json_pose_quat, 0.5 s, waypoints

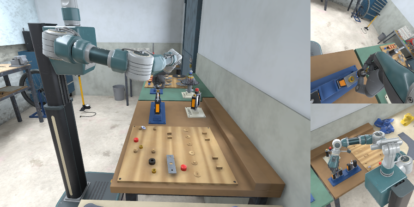R 450 154 114, 0 0 -100, -64 77 0, 11, tips 17 28 107, 17 64 108, 7 44 74, -10 40 66, -21 39 59. Base. Camera 498 -869 440, -6 92 -38, 100 7 1
{"arm": {"position": [0.450, 0.154, 0.114], "rotation": [0.001, 0.342, -0.940, 0.000], "gripper": 0.011, "thumb": [0.017, 0.028, 0.107], "index": [0.017, 0.064, 0.108], "middle": [0.007, 0.044, 0.074], "ring": [-0.010, 0.040, 0.066], "little": [-0.021, 0.039, 0.059]}, "base": [0.000, 0.000, 0.000]}

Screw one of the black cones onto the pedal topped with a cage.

{"arm": {"position": [0.451, 0.152, 0.114], "rotation": [-0.003, -0.075, -0.997, -0.002], "gripper": 0.000, "thumb": [0.018, 0.037, 0.102], "index": [0.020, 0.055, 0.103], "middle": [0.007, 0.044, 0.071], "ring": [-0.010, 0.040, 0.063], "little": [-0.021, 0.039, 0.057]}}
